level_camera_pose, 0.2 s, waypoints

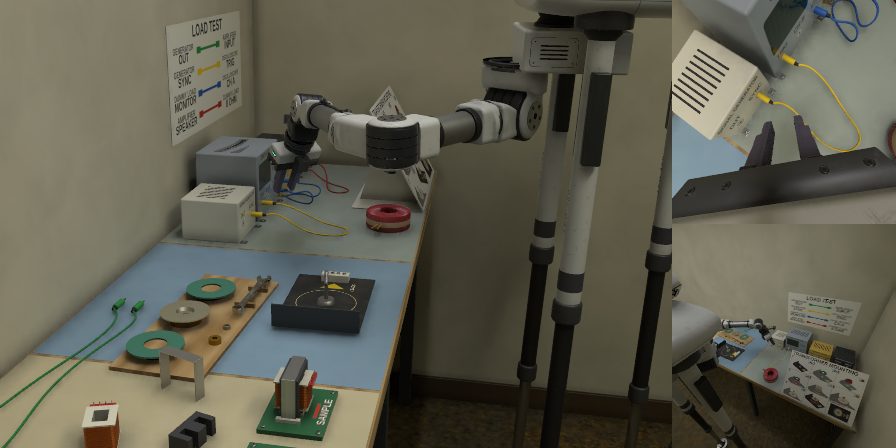R -114 516 1775, -27 88 38, 82 0 57, 28. Base. Camera 640, 0 33 95, 100 -1 0
R472629694473588538582500557028 B500500500

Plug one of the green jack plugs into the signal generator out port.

B505535497
